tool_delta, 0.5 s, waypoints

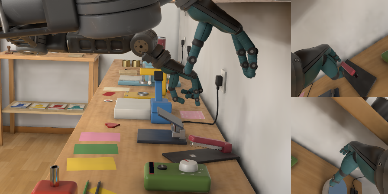R 146 121 894, 0 100 0, 100 0 0, 96, tips 15 -12 123, 21 106 124, 4 106 125, -13 107 122. L 137 288 1370, 17 99 2, -99 17 0, 17, tips 19 -32 113, 17 -78 129, 5 -51 104, -11 -40 90. Camera 465, 1 20 98, 100 -3 0

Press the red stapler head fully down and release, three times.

R500500500 L500500500500500500579t497545510i504472495m499445522r498433531
